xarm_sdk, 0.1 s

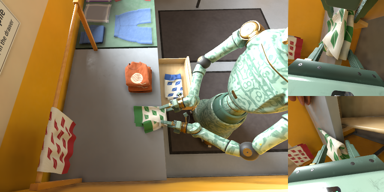R 615 -58 810, 89 -10 -45, -44 12 -89, 58. L 639 39 809, 81 -51 -29, -30 8 -95, 74. Base. Camera 835 285 1896, -10 -40 -91, -97 26 -1
right.set_servo_cartesian([614.9, -57.5, 810.3, -117.0, 3.5, -98.1])
right.set_gripper_position(451)
left.set_servo_cartesian([639.0, 38.7, 808.8, -107.1, -5.2, -120.4])
left.set_gripper_position(572)
base.move(0.0, 0.0, 0.0)

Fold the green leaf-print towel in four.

right.set_servo_cartesian([610.1, -57.3, 814.2, -116.9, 3.4, -98.2])
right.set_gripper_position(374)
left.set_servo_cartesian([632.7, 40.8, 814.0, -107.1, -5.1, -120.4])
left.set_gripper_position(464)
base.move(0.2, 0.1, 0.0)
